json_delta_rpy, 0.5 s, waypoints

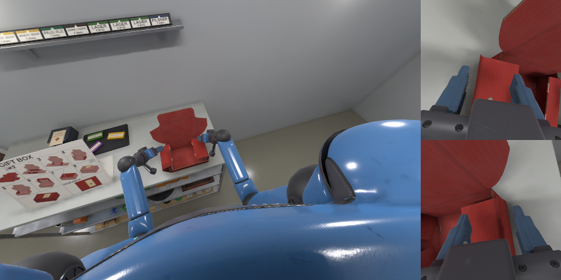R 557 -121 118, 57 28 -77, 1 -94 -34, 62. L 552 167 118, 58 -38 -72, 1 -88 47, 62. Base. Head -17 58. Camera 96 -20 846, 51 -16 -85, -29 -96 0

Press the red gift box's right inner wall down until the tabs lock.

{"right": {"position": {"x": 2.4, "y": 20.2, "z": -31.0}, "rotation": {"roll": 2.1, "pitch": -0.1, "yaw": 0.0}}, "left": {"position": {"x": 5.1, "y": -34.3, "z": -31.1}, "rotation": {"roll": -0.5, "pitch": 0.1, "yaw": -0.1}}, "base": {"forward": -0.1, "left": 0.0, "turn_left": 0.0}}
